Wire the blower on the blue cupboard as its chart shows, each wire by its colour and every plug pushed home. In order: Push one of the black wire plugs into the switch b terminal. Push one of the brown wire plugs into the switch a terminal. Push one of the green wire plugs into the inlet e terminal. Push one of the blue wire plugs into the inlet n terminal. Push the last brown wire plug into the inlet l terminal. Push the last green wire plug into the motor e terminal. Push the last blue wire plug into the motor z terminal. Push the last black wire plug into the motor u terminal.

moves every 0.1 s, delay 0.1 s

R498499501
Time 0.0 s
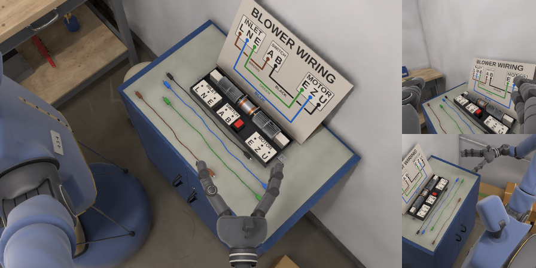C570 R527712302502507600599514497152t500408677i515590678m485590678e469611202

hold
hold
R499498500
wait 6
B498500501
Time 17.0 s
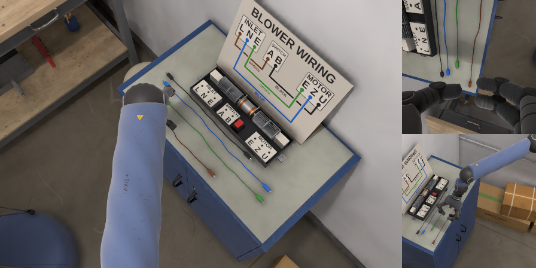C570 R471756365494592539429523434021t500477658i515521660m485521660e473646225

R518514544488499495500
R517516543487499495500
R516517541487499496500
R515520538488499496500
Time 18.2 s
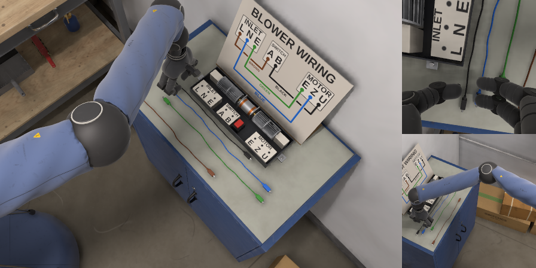C570 R488786401499600500432500426021t500477658i515521660m485521660e456656304

hold
hold
R498498500500500499500
hold
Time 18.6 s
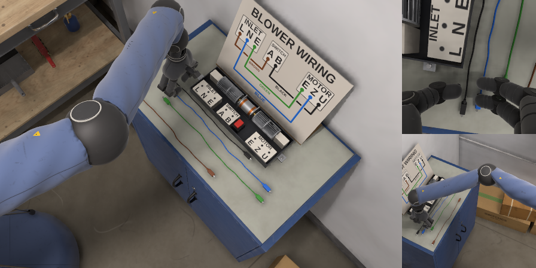C570 R488788401500600500432500426021t500477658i515521660m485521660e455658306

hold
R500504499
R500511499
R499516500500499500500
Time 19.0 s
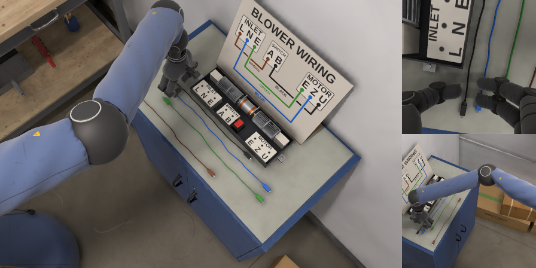C570 R488789401500600500432500426021t500477658i515521660m485521660e454659306

R498515502
R494510505
R489503510
R486499514501500499500
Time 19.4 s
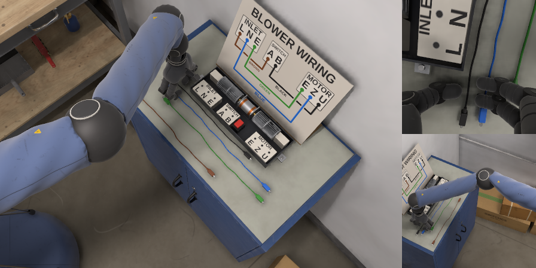C570 R487795403500600500433499426021t500477658i515521660m485521660e452663309

R484499515
R484499514m500500501
R486499513
R490501509
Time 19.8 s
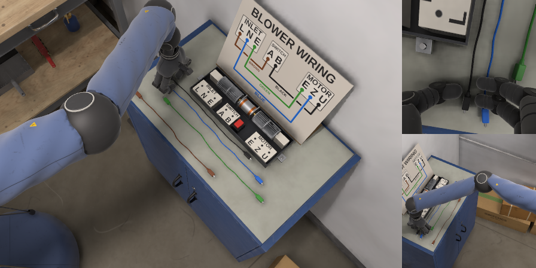C570 R482795409500600500433500426021t500477658i515521660m485521660e450664313

R494503504
hold
hold
Ri500500501
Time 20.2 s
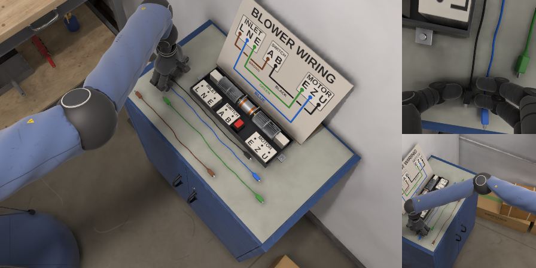C570 R480795411500600500433500426020t500477658i515521659m485520659e448665315

Rt500501501
Rm500501502
Rt500505501i500495501m500496501
Rt500505500i500495500
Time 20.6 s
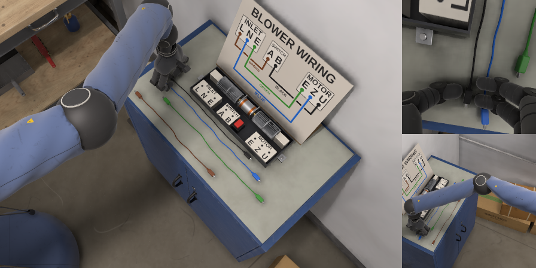C570 R480795411500600500433500426019t500478659i515521660m485520660e448665316

Ri500495500m500495500
Rt500503500i500495500m500495500
Rt500503500i500495500m500495500
Rt500503500
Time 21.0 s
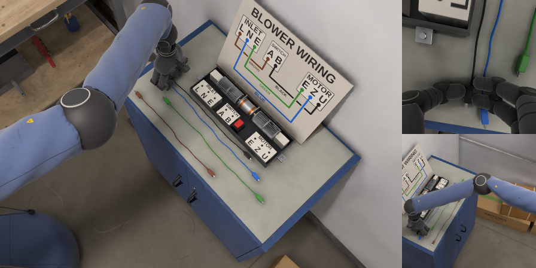C570 R480795411500600500433500426009t500483658i515515660m485515660e448665316

Rt500498500i500495500m500501500
Ri500495500
Rt500501500i500499500m500499500
Rt500504499i500499499m500497500
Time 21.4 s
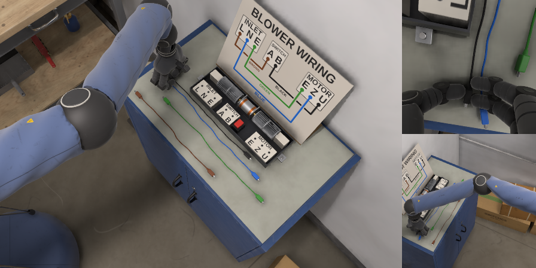C570 R480795411500600500433500426008t500482658i515511660m485514659e448665316

Rt500506498i500498499m500496499
hold
Rm500496499
hold
R499501499
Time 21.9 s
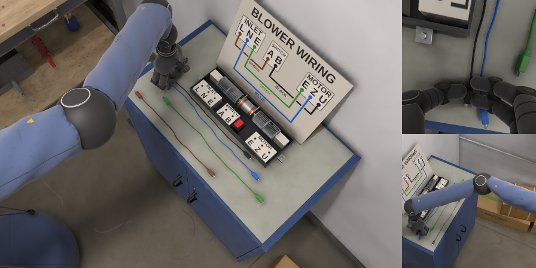C570 R480795411500600500433500426005t500485658i515511659m485514659e448665316

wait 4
R499499499
R499497499t500507497i500495498m500494498
R499491498t500509496i500494497m500492497
R498484497501499499500t500509495i500493496
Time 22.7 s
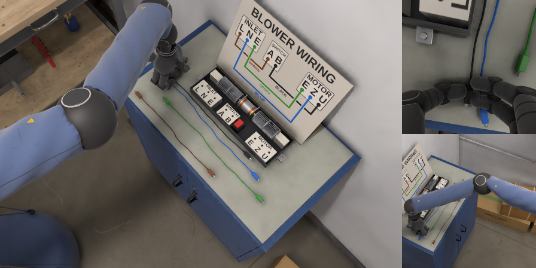C570 R480795411500600500433500426005t500485658i515511660m485513660e448665316

R496476493502499498500t500509495m500491496
R494471488504498498500e519481476
R492468480506496497500e526476462
R488468474507495496500e528476451
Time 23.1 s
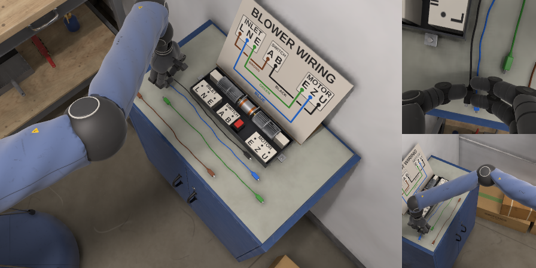C570 R479786408503600504435505424004t500486658i515511659m485513660e454658307

R482469468508494495500e528481445
R478469464509493494500
R475470462509492494500
R472473460508492494500
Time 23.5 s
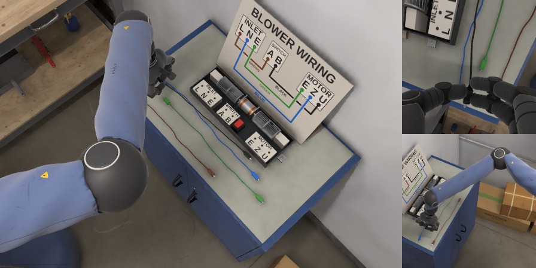C570 R472773395512598517443520420003t500486658i515511659m485513660e466647283

R471474459508492495500
R471475460507493495500
R471479462506493496500e508492452
R469483464505493497500
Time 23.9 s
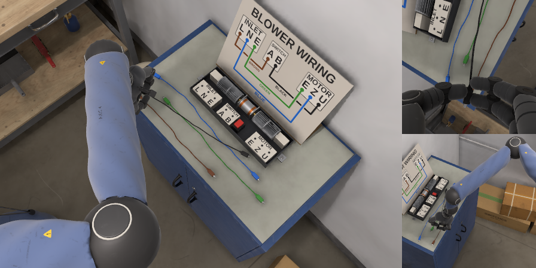C570 R460762378518594529454534418003t500486658i515511659m485513660e472643258

R469486466504494497500
R469487466503495497500
R469489467502495498500e502500469
R469489468502494498500e501499469
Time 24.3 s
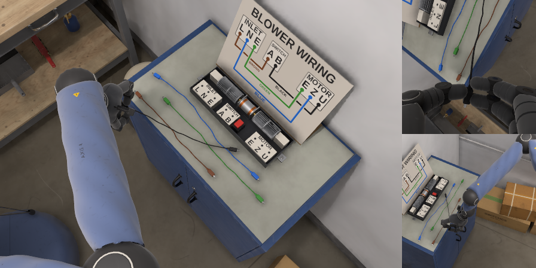C570 R448756364520591537463542417003t500486658i515511659m485513660e473641242

R471490470502495498500e500500471
R474491473502496498500e500500475
R481494481501497499500
R487495488500498500500
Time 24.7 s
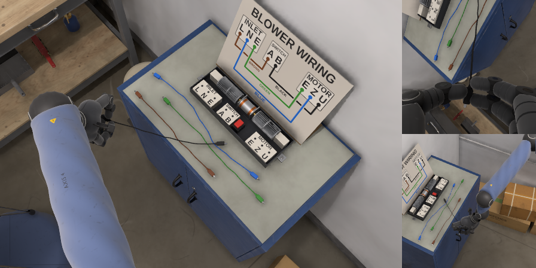C570 R437753353520589541470546416003t500486658i515511659m485513660e473640231

R492498494
R496498498500499500500
hold
hold
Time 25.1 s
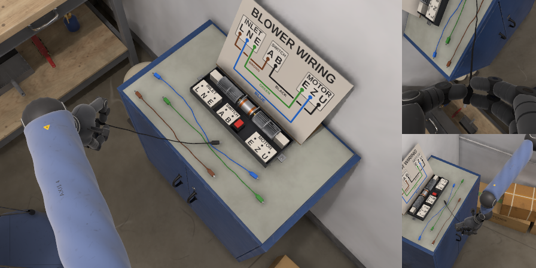C570 R434752350519589542471546416003t500486658i515511659m485513660e473640228

hold
hold
hold
R499499501
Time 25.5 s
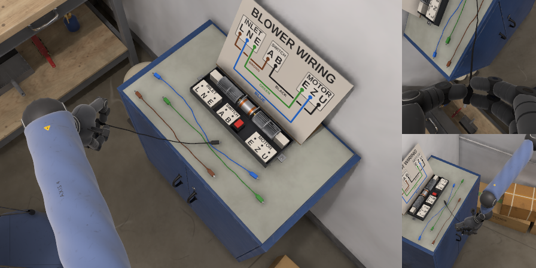C570 R434752350519589542471546416003t500486658i515511659m485513660e473640228

hold
hold
hold
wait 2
R504500501501500497500
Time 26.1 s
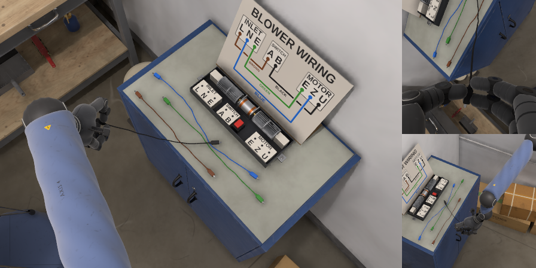C570 R434752351519589542471546416003t500486658i515511659m485513660e473640228

R511501503502500493500
R521503505504500487500
R531505507506499482500
R540507509506499478500e499515493
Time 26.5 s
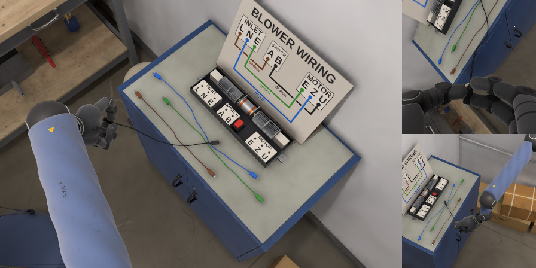C570 R442753352530584545478552417003t500486658i515511659m485513660e473642228

R546509510505500474500e500518498
R549509511503501472500e500519504
R549510511501501473500e499517506
R551509512499502473500e500509516
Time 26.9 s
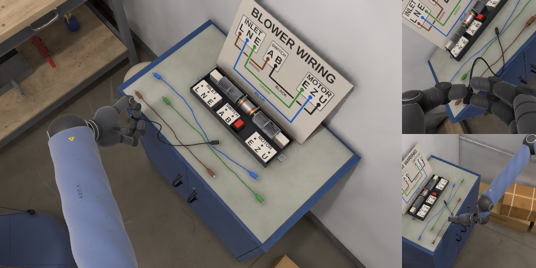C570 R462757356557567548498559420003t500486658i515511659m485513660e473648229

R551508512496504473500e500503533
R550507512494505474500e499500543
R550508514491506475500e497508549
R550508514489507476500e495521543
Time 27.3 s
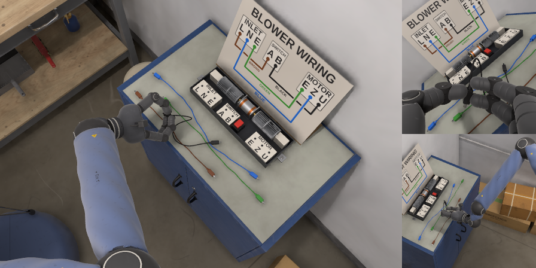C570 R485761361579546540514551415003t500486658i515511659m485513660e473651241

R551507515487509477500e492535542
R551509513485510478500e489544537
R550508514483511478500e486545539
R548509513482513480500e484548539
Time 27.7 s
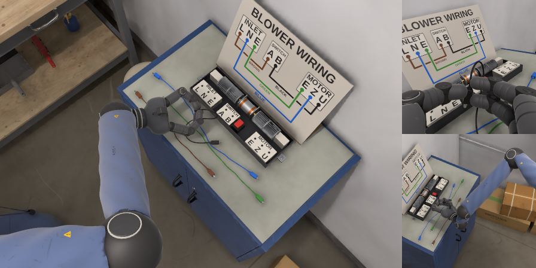C570 R508765366594526523515527405003t500486658i515511659m485513660e471663256

R544509512482513482500
R535512509484511485500
R528513507487509487500
R520514504491507491500
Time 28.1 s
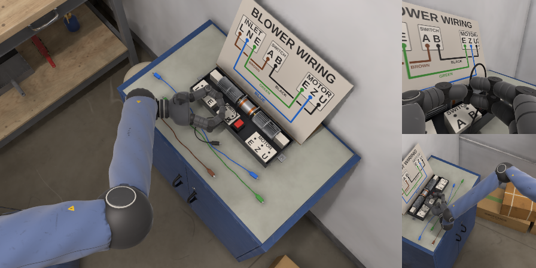C570 R526770369600506502502500400003t500486658i515511659m485513660e464681271

R512513502495504495500
R506511500497502497500
R503506500498501498500
R501502501
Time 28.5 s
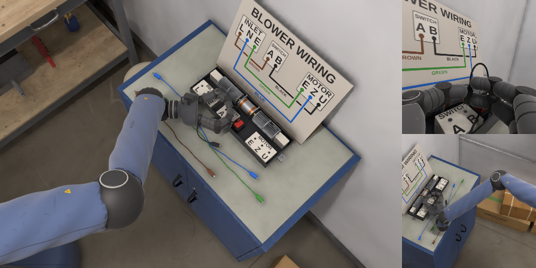C570 R532775369600498496496493400003t500486658i515511659m485513660e459688281

hold
hold
hold
R499499499497501500500
R500501499494501501500
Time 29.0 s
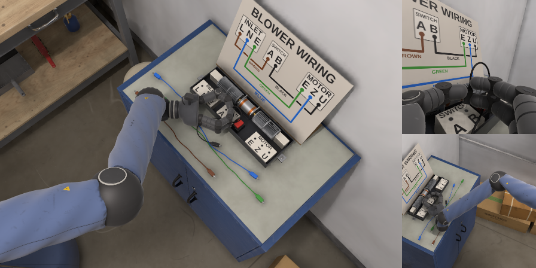C570 R532776370600498496496492400003t500486658i515511659m485513660e458688283

R501503500493500501500
R501503500494500500500
R500503500496500500500
R499503500
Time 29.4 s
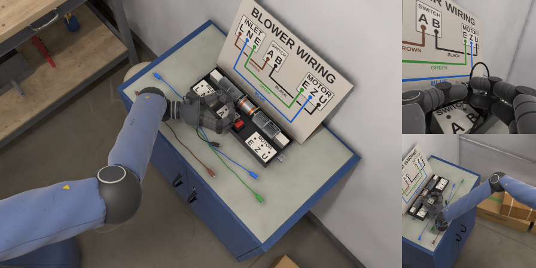C570 R533778369600499496495484401003t500486658i515511659m485513660e457689284

R498502500
R498501500
hold
hold
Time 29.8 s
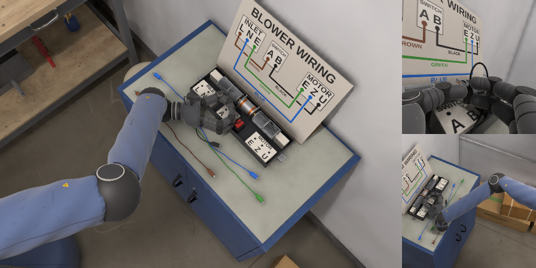C570 R534779369600499495495482402003t500486658i515511659m485513660e457690285

hold
R497502499t500512493i500490495m500489494
R497504499t500513492m500488494
R497506499
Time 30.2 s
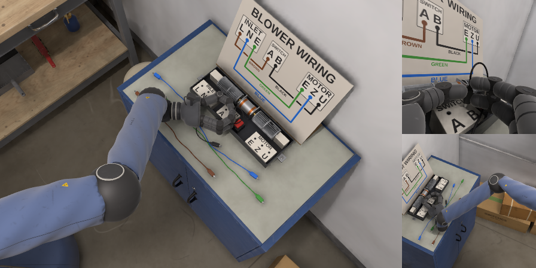C570 R534779369600499495495482402003t500486658i515511659m485513660e457690285

R497508499t500513492i500489495
R497509499
R497510499
hold
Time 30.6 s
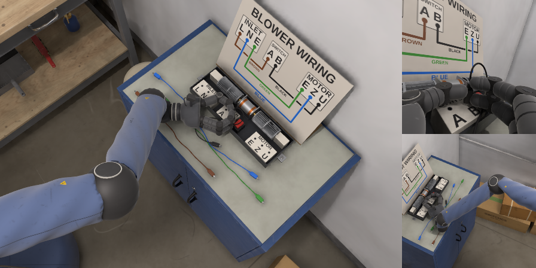C570 R533781369600499495495483402003t500486658i515511659m485513661e456691287

hold
R497507499
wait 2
R497506499t500511493i500491496m500489494
R497504499t500507496i500494498m500492496
R497501499t500506497i500495499m500493497
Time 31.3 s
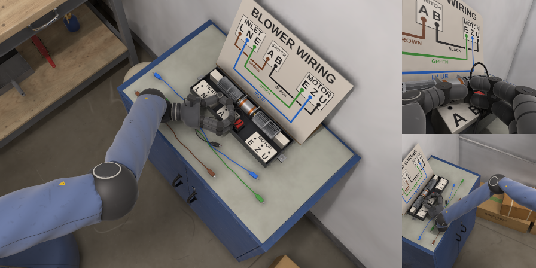C570 R534781369600500496496484401003t500486658i515511659m485513661e456691287

R497499500t500504498i500496499m500494498
R498497500t500503498i500497499m500495498
R498496499
Rt500503499i500498500m500496498
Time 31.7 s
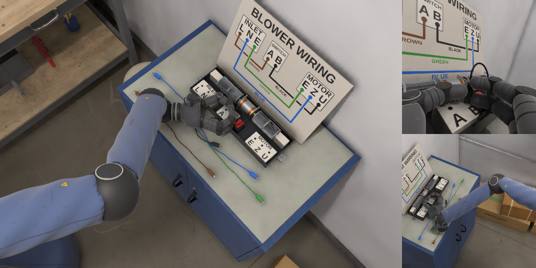C570 R534781370600500496496483401004t500486659i515511660m485513661e456691286

R497496500t500503499
Rt500502499
Ri500499499
Rm500497498
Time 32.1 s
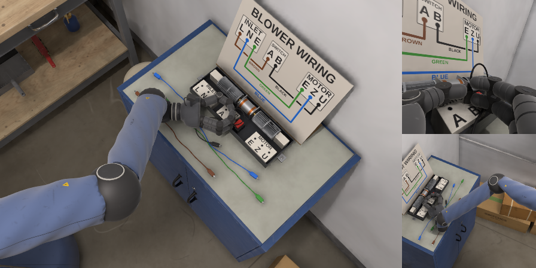C570 R533781369600500495495483402004t500485659i515511660m485514661e456691286

Rt500500499i500502500m500499499
Rt500496499i500506500m500504499
Rt500493500i500509500m500506499
Ri500508500m500506499
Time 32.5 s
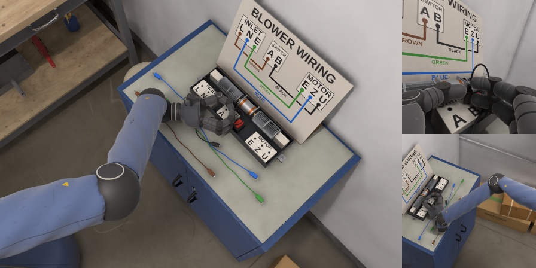C570 R533781370600499495495483402007t500484659i515512660m485515661e456691286

R499499499t500496500
hold
hold
hold
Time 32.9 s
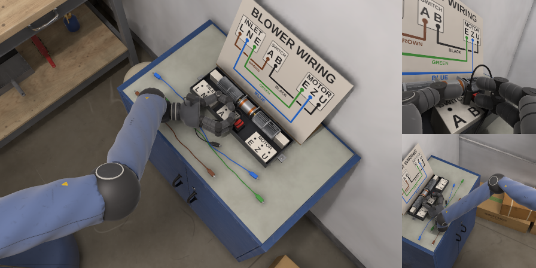C570 R533781370600499496496483402020t500478659i515520660m485520660e456691286

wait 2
R496497500
R492496500500500500500
R487492499504498502500
R483486499509497504500
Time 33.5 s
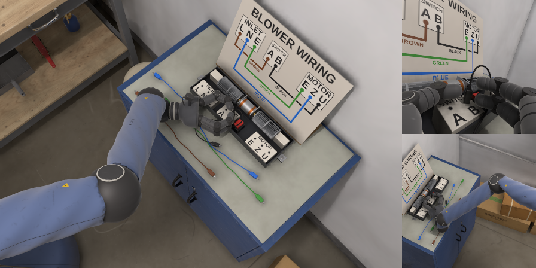C570 R532780370600500496496483402020t500478659i515520660m485520660e457691285

R480478498516495508500
R479475497523493511500
R483476493528492514500
R487481490531492517500
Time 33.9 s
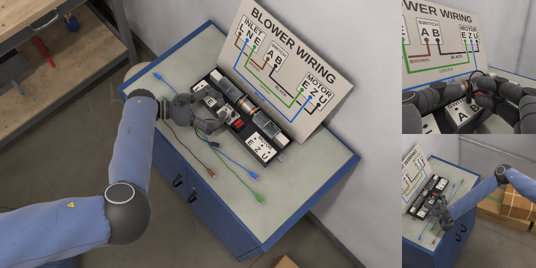C570 R524772369599512506504509401020t500478659i515520660m485520660e463683273

R492487487533493519500e519443466
R495492486533494520500e514445467
R497495484533496521500e512452465
R497495484533498523500e510461460
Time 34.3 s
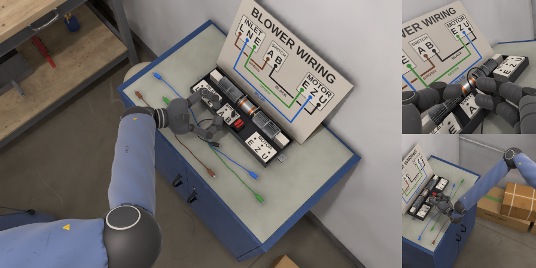C570 R521769365593529524504554416020t500478659i515520660m485521660e471662259

R497495484532500524500e507476453
R497495484531501525500
R497496483530502526500
R497496483530504527500
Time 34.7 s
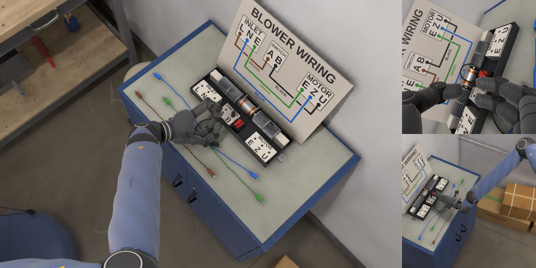C570 R519768358581544539480583449020t500478659i515520660m485521660e473651239

R497496484529507528500e496508443
R497496484527509529500e495504451
R497496484525510530500e494502455
R497496484523512531500e493505459
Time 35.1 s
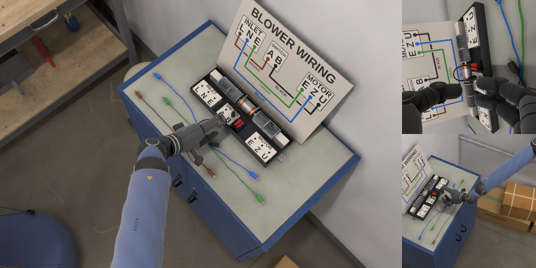C570 R518767352567555550443581488020t500478659i515520660m485521660e472653216

R497494484521515532500e493502466
R497496484519516533500e494499472
R498497485517518532500
R497499484514520533500
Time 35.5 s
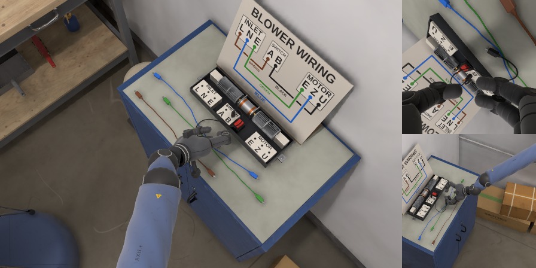C570 R516767346552565556415546525020t500478659i515520660m485521660e469654202

R497500485512522533500
R497503485509523532500
R497505486506525531500e501497503
R497505488504527530500
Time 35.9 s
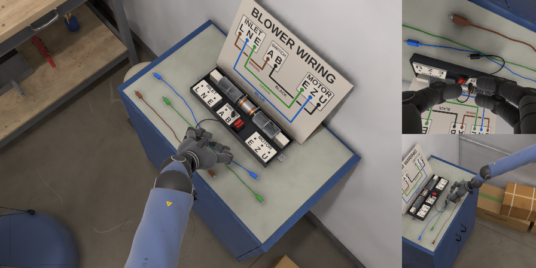C570 R515768339537576554418500557020t500478659i515520660m485521660e467654195

R496506489502528528500
R496507487500529527500
R497506488498530526500
R498506488496532525500e506499524
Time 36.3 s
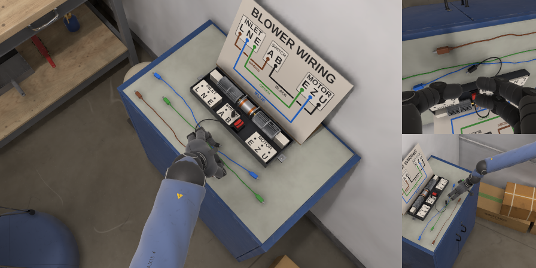C570 R514772334524586545454470584020t500478659i515520660m485521660e468654198

R497506489494533522500
R497505490492533520500
R497506490490533518500
R497507491488534516500
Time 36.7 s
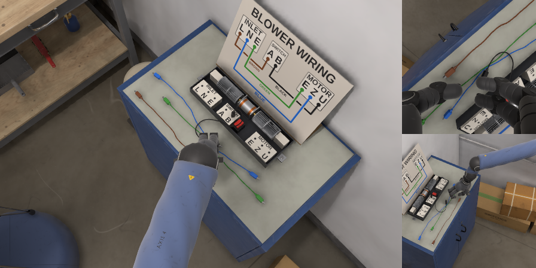C570 R513775329512595529508470595020t500478659i515520660m485521660e470654206

R497511493487532513500
R498516495487530510500e504508545
R498521497489525507500e503510543
R498522499490520505500
